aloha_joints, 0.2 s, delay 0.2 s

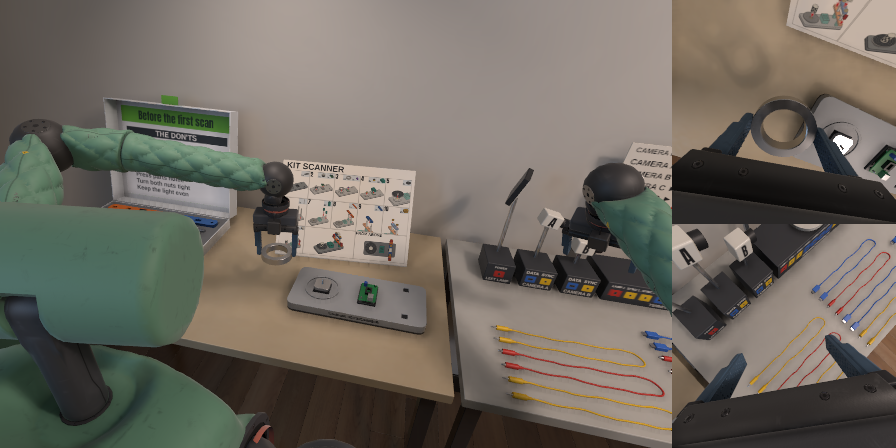R joints 115 86 -90 106 -108 101 -135, 653 -711 254, 32 -35 -88, -53 -84 14, 110. L joints 114 33 -105 113 108 -81 88, 667 33 111, 0 1 -100, 21 -98 -1, 83. Torso joints 478. Base. Camera -105 -267 679, 85 16 -50, 21 -98 6
[1.990, 0.576, -1.835, 1.977, 1.878, -1.417, 1.538, 0.75, 2.016, 1.492, -1.579, 1.859, -1.883, 1.765, -2.357, 1.00, 0.478, 0.000, 0.000, 0.000]

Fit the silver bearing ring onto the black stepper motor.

[1.975, 0.398, -1.813, 1.915, 1.892, -1.381, 1.689, 0.70, 2.017, 1.492, -1.579, 1.860, -1.883, 1.767, -2.357, 1.00, 0.478, 0.000, 0.000, 0.000]
